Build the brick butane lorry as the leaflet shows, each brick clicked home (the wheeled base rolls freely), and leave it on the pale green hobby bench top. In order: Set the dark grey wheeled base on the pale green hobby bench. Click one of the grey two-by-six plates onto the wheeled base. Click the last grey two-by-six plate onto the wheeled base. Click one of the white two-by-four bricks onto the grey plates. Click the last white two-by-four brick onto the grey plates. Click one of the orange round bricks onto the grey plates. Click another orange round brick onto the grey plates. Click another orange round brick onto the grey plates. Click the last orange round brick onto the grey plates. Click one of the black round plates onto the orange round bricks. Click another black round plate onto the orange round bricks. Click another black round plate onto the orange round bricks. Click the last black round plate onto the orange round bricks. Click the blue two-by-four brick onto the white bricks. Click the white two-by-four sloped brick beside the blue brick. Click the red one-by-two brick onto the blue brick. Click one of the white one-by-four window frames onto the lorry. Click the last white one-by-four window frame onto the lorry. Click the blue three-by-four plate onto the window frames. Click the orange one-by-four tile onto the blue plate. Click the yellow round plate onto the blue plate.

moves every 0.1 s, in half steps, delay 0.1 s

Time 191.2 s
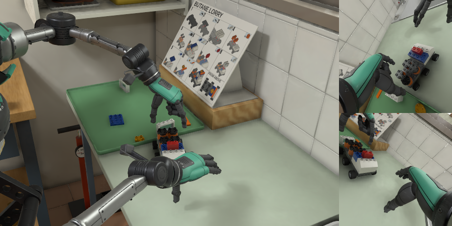C529 R520654431522592532569462562096t515488623i521606624m504606625r487607622l472604602e444612332 L504647495501600500402501518058t515503625i515403626m506456574r490460566l478460559e414594554

L496518556499434503500l501501501e497502502
L496518556501434502500e503500498
L495520554500436500500e507504496
L495526550500440500500e509508495
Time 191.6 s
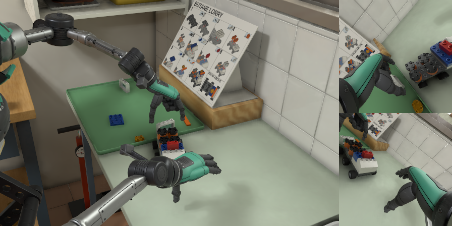C529 R520654431522592532569462562096t515488623i521606624m504606625r487607622l472604602e444612332 L503650505500600500403500477058t515503625i515403626m506456574r490460566l479461560e413594554

L495534535501458502500
L498538520501476502500
L499540505500490500500
L500534500
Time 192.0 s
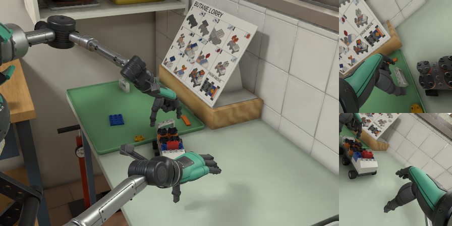C529 R520654431522592532569462562096t515488623i521606624m504606625r487607622l472604602e444612332 L503657513500600500415500448058t515503625i515403626m506456574r490460566l479461560e415596553

L499522498
hold
hold
hold
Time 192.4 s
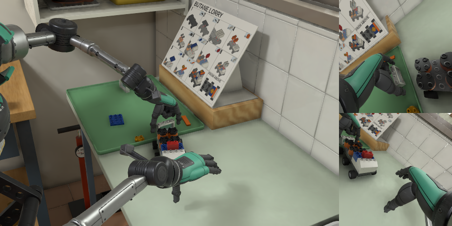C529 R520654431522592532569462562096t515488623i521606624m504606625r487607622l472604602e444612332 L503662513500600500416500447058t515503625i515403626m506456574r490460566l479461560e415598553

L498502501t500497500i500505500
L498504501500498500500
L498504501t500497500
L500502500t500497500i500504500
Lt500497500i500504500
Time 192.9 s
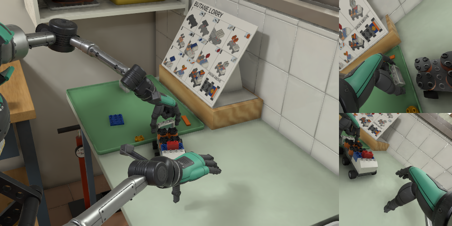C529 R520654431522592532569462562096t515488623i521606624m504606625r487607622l472604602e444612332 L502662513500600500416500446052t515500625i515409626m506456574r490460566l479461560e415599553

Lt500497500i500504500
Lt500497500i500504500
Lt500497500i500504500
Lt500497500i500504500
Lt500497500i500504500
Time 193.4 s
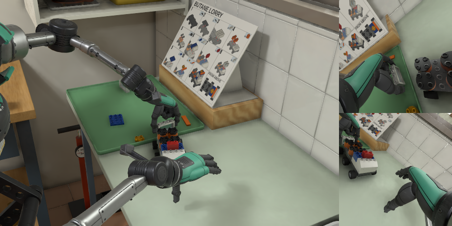C529 R520654431522592532569462562096t515488623i521606624m504606625r487607622l472604602e444612332 L502663513500600500416500446044t515495625i515415626m506456574r490460566l479461560e415599553

Li500504500
Lt500497500i500505500
Lt500495500i500506500l500500499
Lt501481499i501519498m500500497r500500498l500500498
L500496500t502468495i503530493r500500497l501500497
L499478498t502465494i503533492m500500497r500500497
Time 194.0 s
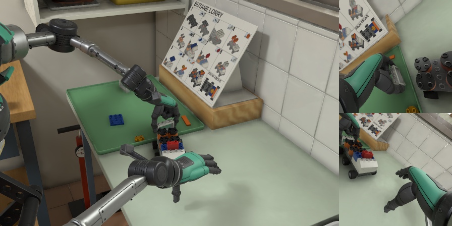C529 R520654431522592532569462562096t515488623i521606624m504606625r487607622l472604602e444612332 L502663513500600500416500446040t515493625i515419626m506456573r490460565l479461559e415599553

L501458495500502500500t502463493i504535491m500500497r500500497l501500497
L503438477500506500500m500500497r500500497
L504430456500512500500m500500497r500500497l500500497
L507436430500520500500i504535490m500500497r500500497e527476484
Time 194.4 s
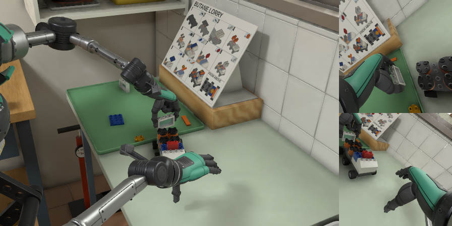C529 R520654431522592531569462562096t515488623i521606624m504606625r487607622l472604602e444612332 L503653510500600500414500448039t515492625i515420626m506456569r490460561l479461555e417596552

L512446414500526500500e538478475
L511458405501528502500m500500497r500499497l500499498e545484466
L511466401499528503500e546490463
L510470399498528501500m500500497e543490463
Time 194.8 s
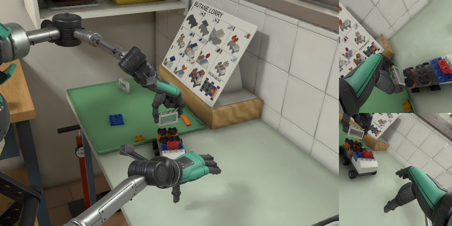C529 R520654431522592531569462562096t515488623i521606624m504606625r487607622l472604602e444612332 L505644495500600500407500462039t515492625i513420625m506456566r491460559l479461553e423593548

L509476402499528498500e543494458
L509486418499524498500m500499498r499499499l500499499e536496462
L506502440500518500500
L502520468498510501500
